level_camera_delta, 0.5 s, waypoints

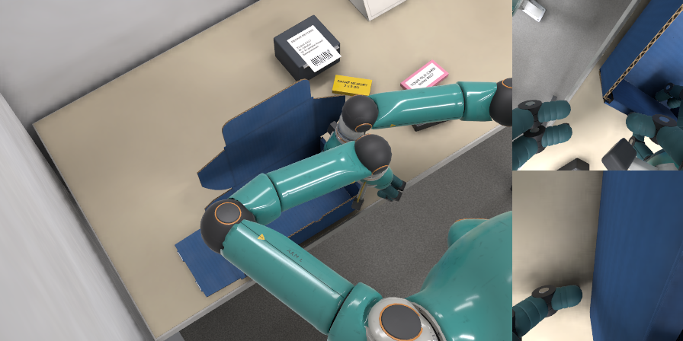R 39 1507 813, -24 97 3, -75 -16 -64, 27, tips 0 -22 129, 12 22 131, -12 22 131. L 114 1430 725, 4 97 24, -89 -7 44, 48, tips 0 34 134, 12 -31 130, -12 -30 130. Base. Camera 2315, -8 88 47, 100 9 0

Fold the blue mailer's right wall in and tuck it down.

R500501500500500500499t500500500i500501500m500500500 L498496500499500498498t500498496i500500500m500500500 B500500500
